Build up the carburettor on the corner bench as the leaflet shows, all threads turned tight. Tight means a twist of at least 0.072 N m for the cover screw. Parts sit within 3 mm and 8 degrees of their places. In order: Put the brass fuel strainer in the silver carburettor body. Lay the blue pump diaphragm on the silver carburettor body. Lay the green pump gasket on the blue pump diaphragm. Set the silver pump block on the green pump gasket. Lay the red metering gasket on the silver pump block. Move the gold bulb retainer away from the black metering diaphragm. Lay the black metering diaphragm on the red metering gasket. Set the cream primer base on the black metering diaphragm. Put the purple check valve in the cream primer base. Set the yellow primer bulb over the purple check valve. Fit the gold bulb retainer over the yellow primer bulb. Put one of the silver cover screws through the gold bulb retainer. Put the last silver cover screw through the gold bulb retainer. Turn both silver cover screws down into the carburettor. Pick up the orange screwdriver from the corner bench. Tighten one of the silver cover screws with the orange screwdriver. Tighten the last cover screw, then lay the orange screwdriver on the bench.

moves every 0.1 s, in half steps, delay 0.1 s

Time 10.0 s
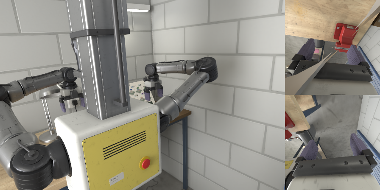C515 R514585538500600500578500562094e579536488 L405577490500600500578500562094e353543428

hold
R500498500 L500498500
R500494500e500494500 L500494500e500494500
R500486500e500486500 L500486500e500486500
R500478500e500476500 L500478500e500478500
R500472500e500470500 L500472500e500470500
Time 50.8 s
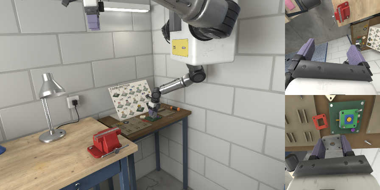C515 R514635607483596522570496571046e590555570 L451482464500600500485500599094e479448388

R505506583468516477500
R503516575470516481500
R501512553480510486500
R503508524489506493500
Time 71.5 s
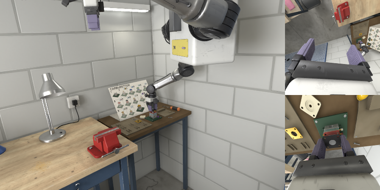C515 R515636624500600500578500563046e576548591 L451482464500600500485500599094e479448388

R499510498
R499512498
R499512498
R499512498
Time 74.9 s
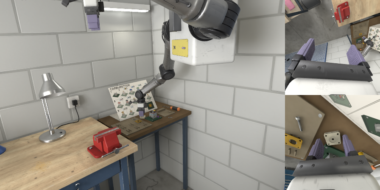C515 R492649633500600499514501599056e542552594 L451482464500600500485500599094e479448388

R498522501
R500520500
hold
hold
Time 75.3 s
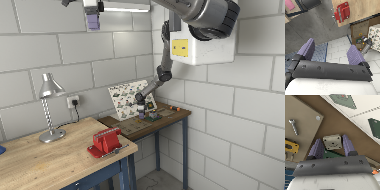C515 R492654633500600499514501599056e537554591 L451482464500600500485500599094e479448388

R500500500
R500500500500500500484
hold
hold
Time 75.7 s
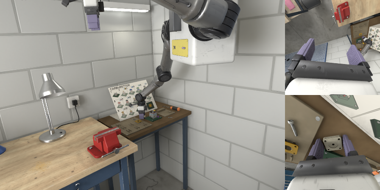C515 R491654633500600500514500599055e536554591 L451482464500600500485500599094e479448388

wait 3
R500500500500500500492
hold
hold
R500476500
R503450501
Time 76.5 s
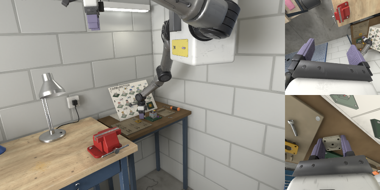C515 R492654633500600500514501599046e536554591 L451482464500600500485500599094e479448388

R513430499500510500500
R525426492500526500500
R554436477500552500500
R579450472500574500500
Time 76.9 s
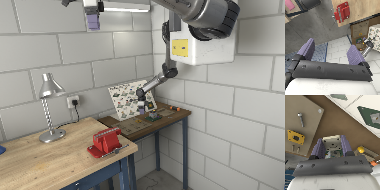C515 R494642632500600500522500598046e551549597 L451482464500600500485500599094e479448388

R592462466497586499500
R584470469498580501500
R558492480500558500500
R532516490500532500500
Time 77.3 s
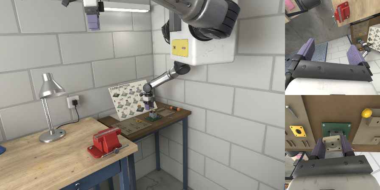C515 R510633626500600500568500573046e573544596 L451482464500600500485500599094e479448388

R510518497
hold
hold
hold
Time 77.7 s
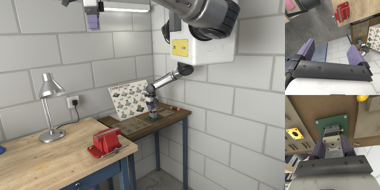C515 R514635625500600500578500563046e576546593 L451482464500600500485500599094e479448388

R500502500
R500506500
R500508500
R500510500
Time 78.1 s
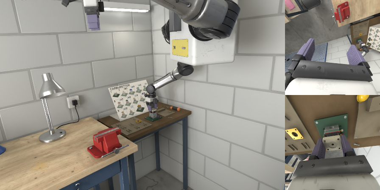C515 R514636625500600500578500563046e576546593 L451482464500600500485500599094e479448388

R500510500
R500510500
R500510500
R500512500
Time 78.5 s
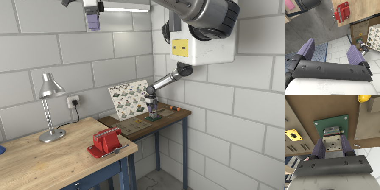C515 R514638625500600500578500563046e574547592 L451482464500600500485500599094e479448388

R499510498500500500510
R499506498500500500506
hold
hold
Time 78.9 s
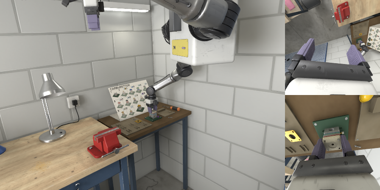C515 R514640625500600500578500563046e573548592 L451482464500600500485500599094e479448388

hold
hold
hold
hold
R501470502
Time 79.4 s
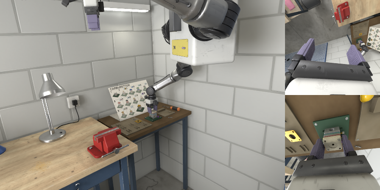C515 R514640625500600500578500563052e573548591 L451482464500600500485500599094e479448388

R506444499500498500480
R529438490500484500500
R556462476500470500500
R567510472500464500500
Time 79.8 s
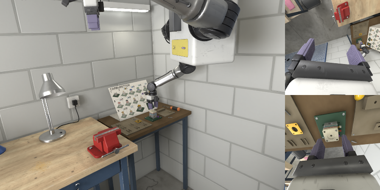C515 R518630623500600500573500568046e579543593 L451482464500600500485500599094e479448388

R560552476500468500500
R533568485500480500500
R512560493
R500536500500498500500
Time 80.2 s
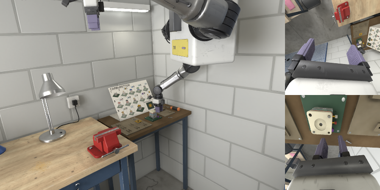C515 R527640619500600500559500581032e585542591 L451482463500600500485500599094e479448388

hold
hold
hold
R500510500500500500492
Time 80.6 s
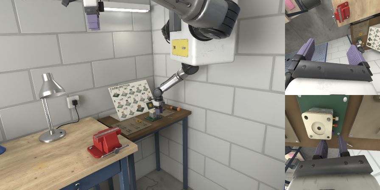C515 R527643619500600500559500581032e583544590 L451482464500600500485500599094e479448388

R500522500
R500526500
R500524500
R500520500
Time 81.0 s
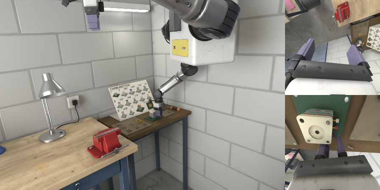C515 R527647619500600500559500581024e581546589 L451482464500600500485500599094e479448388

R500518500
R500512500
hold
hold
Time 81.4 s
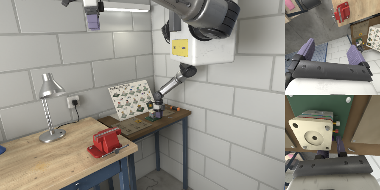C515 R527650619500600500559500581024e579548588 L451482464500600500485500599094e479448388

R500498500500500500485
hold
R500500500
hold
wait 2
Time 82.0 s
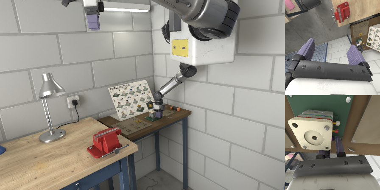C515 R527650619500600500559500581015e579548588 L451482464500600500485500599094e479448388

hold
hold
R500476500
R500450500
R502428503
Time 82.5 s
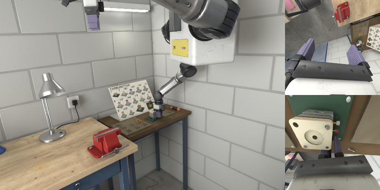C515 R527648619500600500559500581012e580548589 L451482463500600500485500599094e479448388

R499418503
R498414501
R492422502500496500500
R473466509500480500500
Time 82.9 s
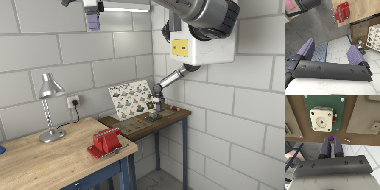C515 R527632620500600500559500581012e588538593 L451482464500600500485500599094e479448388

R452512517500464500500
R450536518500464500500
R464536514500472500500
R484524508500484500500
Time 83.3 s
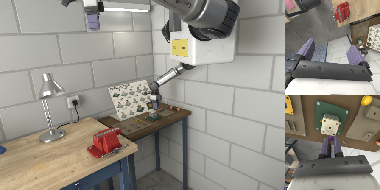C515 R521630622500600500545500589012e582537598 L451482464500600500485500599094e479448388

hold
hold
hold
hold
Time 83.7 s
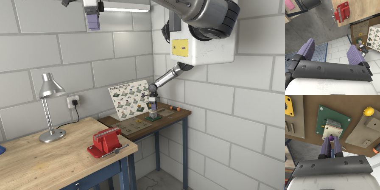C515 R518634623499600500536500593012e578538598 L451482464500600500485500599094e479448388

hold
R501504497
R501508497
R501512497
R500512500
R500510500
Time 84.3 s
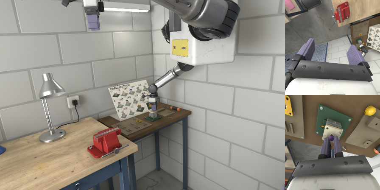C515 R518635623500600500536500593012e578539598 L451482464500600500485500599094e479448388

R500510500
hold
hold
hold
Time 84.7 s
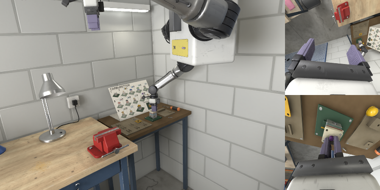C515 R518637623499600500536500593012e577540597 L451482464500600500485500599094e479448388

R500500500499500498506
hold
hold
hold
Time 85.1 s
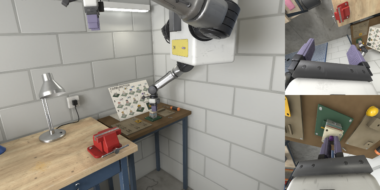C515 R518637623500600500536500593017e577540597 L451482464500600500485500599094e479448388

hold
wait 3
R500472500
R499450505500494500514
R500460535500468500500
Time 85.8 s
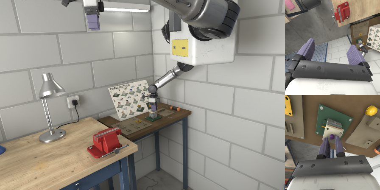C515 R518634623500600500536500593018e577539598 L451482463500600500485500599094e479448388

R499490561500438500500
R499516580500420500500
R497530585500414500500
R497536585501416502500
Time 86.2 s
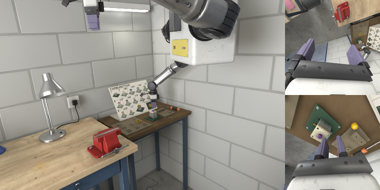C515 R518633635500600500493500600030e573533604 L451482464500600500485500599094e479448388

R499534580501420502500
R500534570500428500500
R498538548500450500500
R498538524502472499500
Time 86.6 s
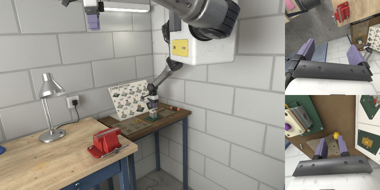C515 R517640651500600499444500583032e558538605 L451482464500600500485500599094e479448388

R501526506502488499500
hold
hold
hold
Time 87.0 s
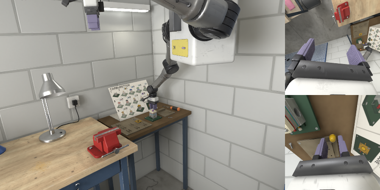C515 R517644653500600500437500578032e551543602 L451482464500600500485500599094e479448388

hold
R502512499
R501522497
R498528497
R497524499
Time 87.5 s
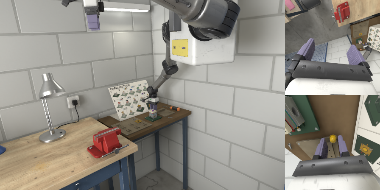C515 R518646653500600500437500578032e549545601 L451482464500600500485500599094e479448388

R499522503
R502520499
R501512497
R500504500
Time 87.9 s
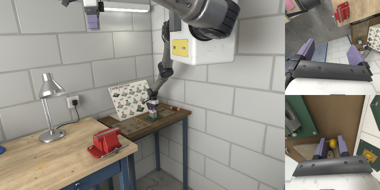C515 R517651653500600500437500578032e540549597 L451482464500600500485500599094e479448388

hold
R498500501502502499484
hold
R500500500500500500500
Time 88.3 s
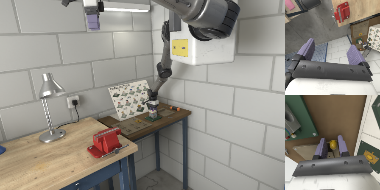C515 R517651653500600500438500578032e538549597 L451482464500600500485500599094e479448388

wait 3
R500500500500500500495
hold
hold
R501478502
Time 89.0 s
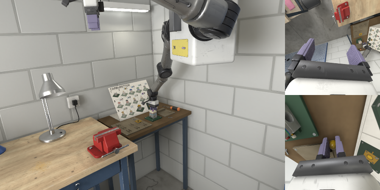C515 R517651653500600500438500578019e538549597 L451482464500600500485500599094e479448388

R500454500500498500500
R501440483500490500500
R495442456500480500500
R492448428500466500500
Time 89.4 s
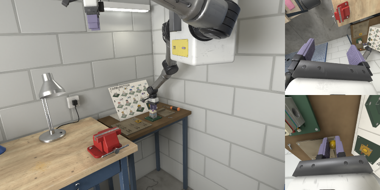C515 R517644652500600501436499577019e552543602 L451482464500600500485500599094e479448388

R490454406498454501500
R489458392497448499500
R488460391497448499500
R489478416498458501500e512464516
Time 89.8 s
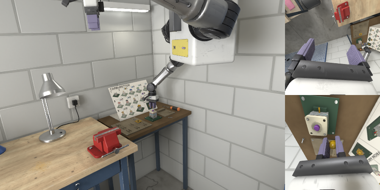C515 R515634634500600501417500555019e567530608 L451482464500600500485500599094e479448388

R494504450498474501500
R497518479
R499512491500496500500
hold
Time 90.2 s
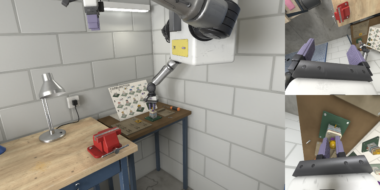C515 R514633622500600500407500537019e568527610 L451482464500600500485500599094e479448388

hold
hold
R500502500
R500508500498500501500
R500512500
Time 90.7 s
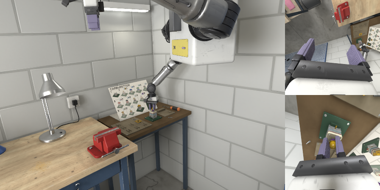C515 R514634622500600500407500536019e568527609 L451482464500600500485500599094e479448388

R500512500
R500510500
R500510500500500500510
R500510500500500500506
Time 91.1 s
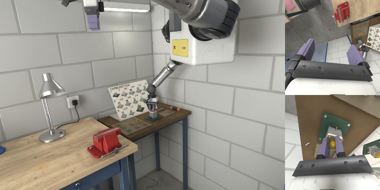C515 R514636622499600500407500536019e567529609 L451482464500600500485500599094e479448388

hold
hold
hold
hold
R500476500
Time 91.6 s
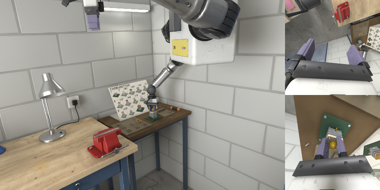C515 R514637622499600500407500536025e567530608 L451482464500600500485500599094e479448388

R500450500
R496430500500502500500
R484434493500508500530
R457472475499522498500
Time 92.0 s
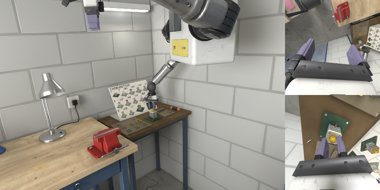C515 R514629622499600500407499537025e569523611 L451482464500600500485500599094e479448388

R431518459500534500500
R416552450500542500500
R415564451500544500500
R416564453500542500500
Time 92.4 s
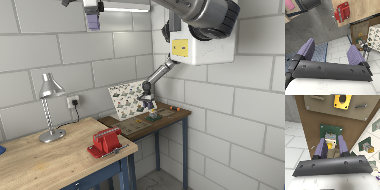C515 R502629615500600500417500555038e563529609 L451482464500600500485500599094e479448388

R421560454500538500500
R441546463502530499500
R460532475502522499500
R479516489
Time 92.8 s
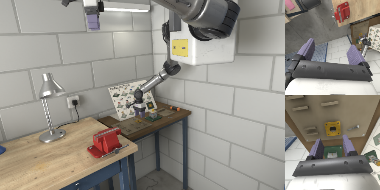C515 R486641606500600500434500575055e552547599 L451482464500600500485500599094e479448388

hold
hold
hold
hold
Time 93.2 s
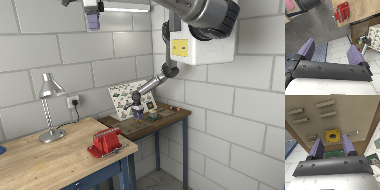C515 R484644605500600501438500578055e549549597 L451482464500600500485500599094e479448388

hold
R501516502498500501500
R500532500
R501538497
R499532498498500501500
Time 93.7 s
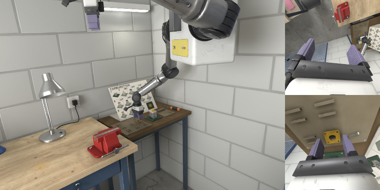C515 R484645605500600500438500578055e548551595 L451482464500600500485500599094e479448388

R499518503
R500508500
hold
R500500500500498500485
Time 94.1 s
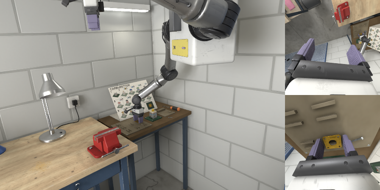C515 R484651605500600499438500578055e546553593 L451482464500600500485500599094e479448388

hold
hold
hold
hold
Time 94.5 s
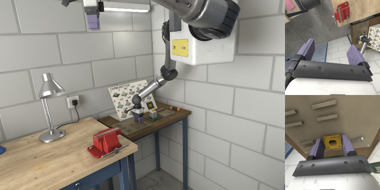C515 R484651605500600499437500578048e546553593 L451482464500600500485500599094e479448388

hold
hold
R500500500500500500492
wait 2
R504476502
R511452507e533474524
R541442529
